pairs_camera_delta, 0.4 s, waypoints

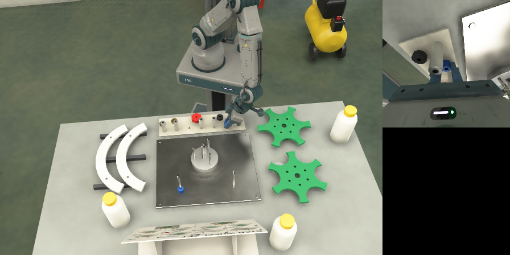R 157 -18 1578, -34 52 78, -15 79 -59, 23. Base. Camera 1259, -7 -61 -79

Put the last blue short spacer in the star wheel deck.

position x=-4 y=-26 z=-62 rotation rx=-0.3 ry=-0.4 rz=-0.4 grip=-23 | base forward=+0 left=+0 turn_left=+0.0
